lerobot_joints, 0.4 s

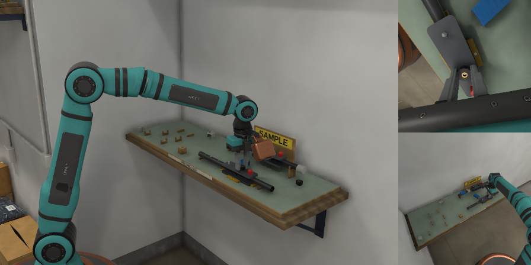R joints 47 10 97 0 72 77, 532 -506 70, 0 0 -100, 83 -56 0, 22. Camera -777 -1100 710, 81 48 -33, 51 -86 0
{"j1.pos": 47.1, "j2.pos": 10.3, "j3.pos": 97.0, "j4.pos": 0.0, "j5.pos": 72.3, "j6.pos": 76.8, "grip.pos": 20}

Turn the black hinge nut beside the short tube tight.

{"j1.pos": 46.9, "j2.pos": 10.3, "j3.pos": 96.9, "j4.pos": -0.1, "j5.pos": 72.4, "j6.pos": 134.3, "grip.pos": 0}
